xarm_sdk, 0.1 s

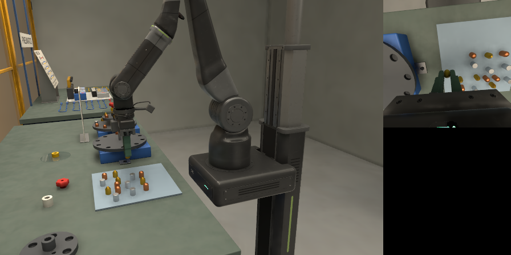R 392 -100 73, 0 0 -100, 0 100 0, 14. Base. Camera 503 847 417, -33 -90 -27, -94 34 -2
arm.set_servo_cartesian([391.9, -99.7, 72.8, 179.8, -0.1, -179.9])
arm.set_gripper_position(110)
base.move(0.0, 0.0, 0.0)

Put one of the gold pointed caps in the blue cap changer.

arm.set_servo_cartesian([412.8, -149.3, 86.3, 180.0, -0.1, -180.0])
arm.set_gripper_position(64)
